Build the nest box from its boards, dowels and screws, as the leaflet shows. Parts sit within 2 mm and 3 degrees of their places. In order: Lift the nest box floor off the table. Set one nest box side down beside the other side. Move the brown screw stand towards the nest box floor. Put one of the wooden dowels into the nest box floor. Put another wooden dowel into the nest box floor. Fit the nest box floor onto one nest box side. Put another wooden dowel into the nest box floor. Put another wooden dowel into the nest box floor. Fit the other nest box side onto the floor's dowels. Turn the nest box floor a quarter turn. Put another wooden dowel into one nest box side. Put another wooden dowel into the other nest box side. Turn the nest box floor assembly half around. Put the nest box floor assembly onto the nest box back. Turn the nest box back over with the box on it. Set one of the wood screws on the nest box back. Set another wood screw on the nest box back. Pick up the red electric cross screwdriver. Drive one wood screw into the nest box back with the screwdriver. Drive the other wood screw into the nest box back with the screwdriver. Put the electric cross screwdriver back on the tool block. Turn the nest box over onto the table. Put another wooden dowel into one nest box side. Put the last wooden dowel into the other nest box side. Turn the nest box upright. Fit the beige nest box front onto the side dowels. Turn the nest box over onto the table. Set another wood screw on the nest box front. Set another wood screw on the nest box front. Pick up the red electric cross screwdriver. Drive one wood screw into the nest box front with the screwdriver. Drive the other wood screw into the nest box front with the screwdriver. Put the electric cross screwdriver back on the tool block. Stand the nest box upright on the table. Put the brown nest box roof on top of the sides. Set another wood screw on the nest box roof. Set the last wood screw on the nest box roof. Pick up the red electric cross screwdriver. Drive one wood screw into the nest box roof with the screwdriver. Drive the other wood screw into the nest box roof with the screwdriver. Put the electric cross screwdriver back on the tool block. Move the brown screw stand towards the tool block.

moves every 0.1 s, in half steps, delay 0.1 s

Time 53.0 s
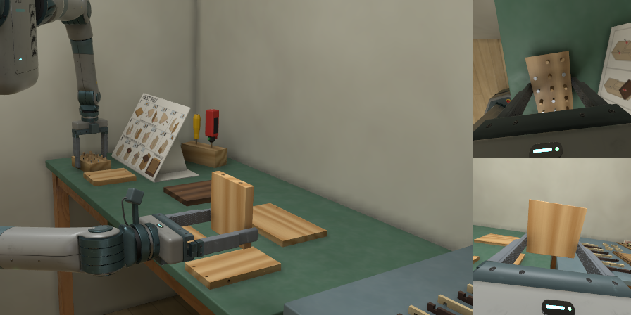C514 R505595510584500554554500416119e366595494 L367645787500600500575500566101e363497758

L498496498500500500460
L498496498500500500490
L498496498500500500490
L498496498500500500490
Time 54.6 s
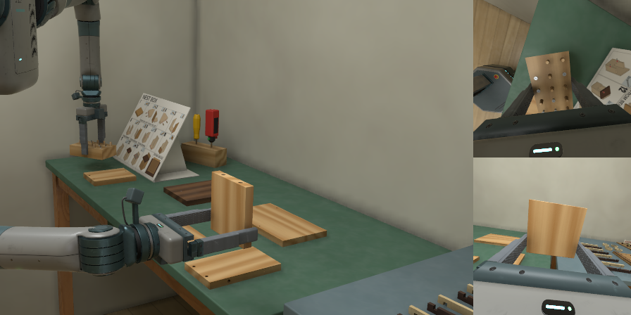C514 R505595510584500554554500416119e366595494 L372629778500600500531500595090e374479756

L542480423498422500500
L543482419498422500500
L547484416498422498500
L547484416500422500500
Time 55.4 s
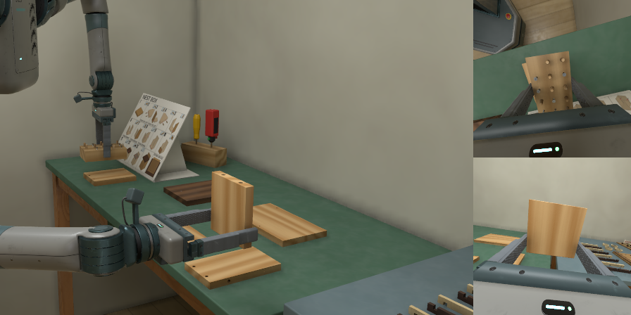C514 R505595510584500554554500416119e366595495 L387625754500600500450499587090e377473755

L551490407498422498500e451534509
L553492406498422500500e455544510
L553494404500422500500e459554511
L553494406500422500500
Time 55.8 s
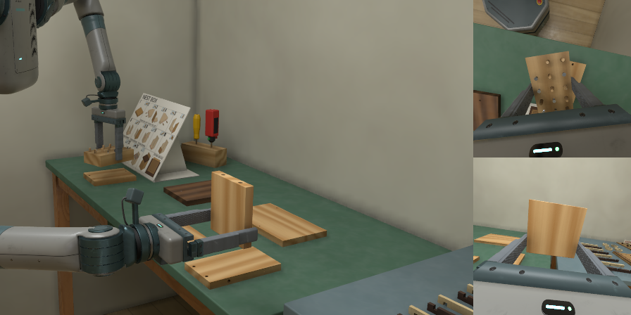C514 R505595510584500554554500416119e366595495 L395624739500600500418500557090e369477757

L555494406500422498500
L555496406500422498500
L555496406500422498500
L555498406500422500500
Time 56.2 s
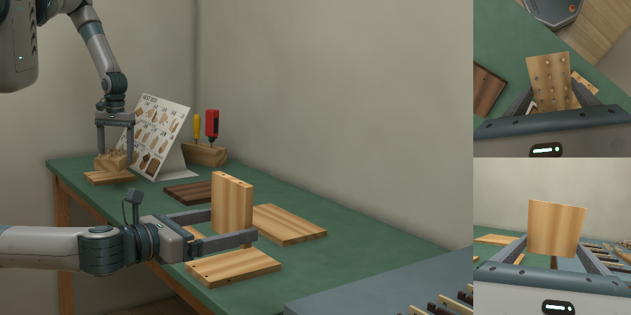C514 R505595510584500554554500416119e366595495 L405624722500600500401500511090e362493758

L555498406500422500500
L555500406500422500500
L553500406500422498500
L553502406500422498500
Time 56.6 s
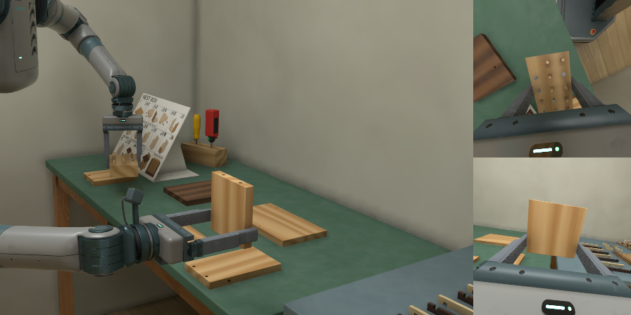C514 R505595510584500554554500416119e366595495 L414625708500600500405500468090e359515756

L553502406500422498500
L551504409500420500500
L552504411500420500500
L550506411498422500500e540634432
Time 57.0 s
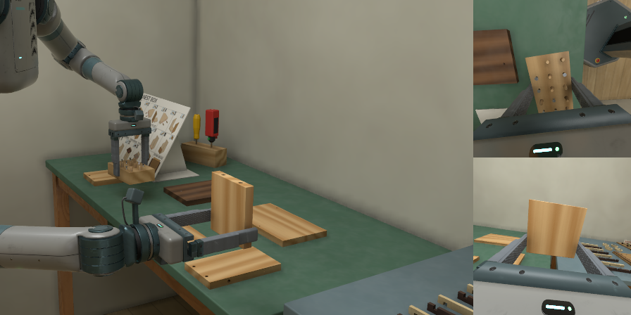C514 R505596510584500554554500416119e366595495 L423626693500600500429500430090e361540748

L550506411500422500500e546622430
L548508413500422500500e549616424
L547508416500422500500e547610418
L545510418500422500500
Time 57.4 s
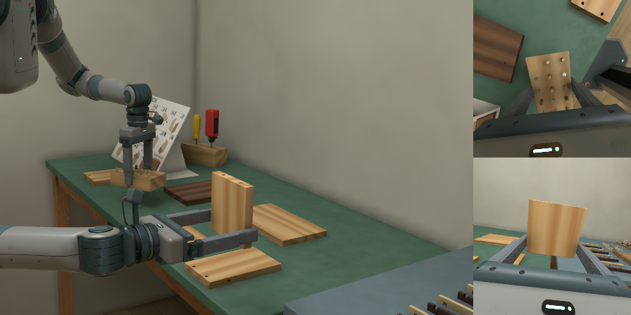C514 R505596510584500554554500416119e366595495 L431628679500600500465500406090e368559736

L544512423500422498500
L543516425500422498500
L538518432500420500500
L535522437500422500500
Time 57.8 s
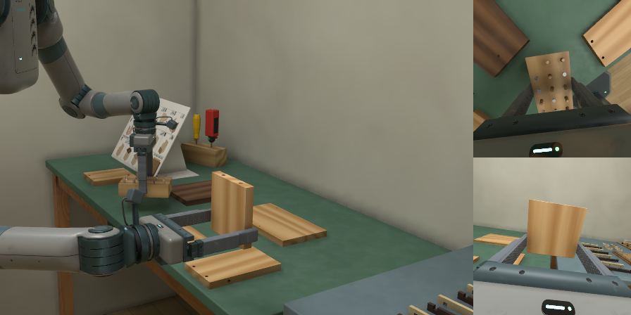C514 R505596510584500554554500416119e366595495 L439631667500600500509500400090e374575721

L528524449500424500500
L522526460500430500500
L513532475500446500500
L505536487500466498500
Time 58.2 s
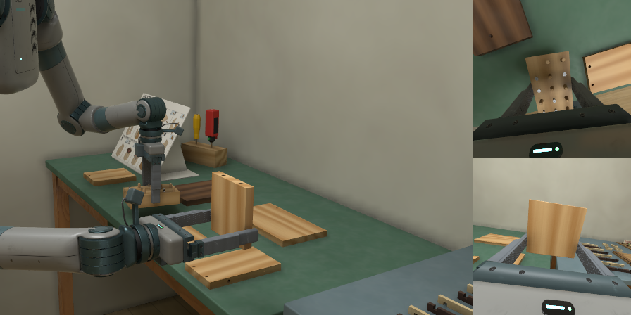C514 R505596510584500554554500416119e366595495 L443636660499600500547500412090e375584708

L501542496500484498500
L498544498
L498534500
hold
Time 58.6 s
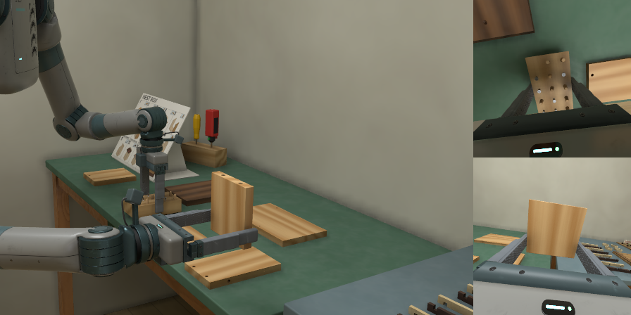C514 R505596510584500554554500416119e366595495 L443642659500600499553500415090e373586705

L498504500
L498498500500500500500
hold
hold
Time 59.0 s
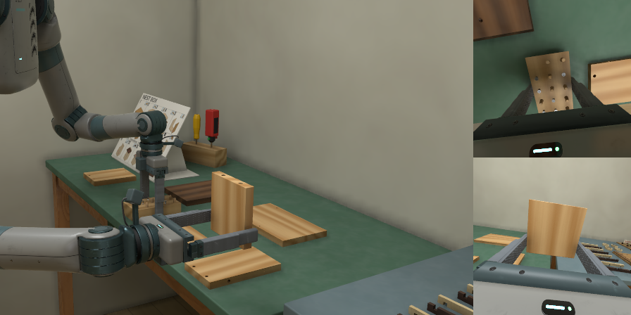C514 R505596510584500554554500416119e366595495 L443644659500600499553500415090e372586705

hold
hold
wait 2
L498498500500498500511
hold
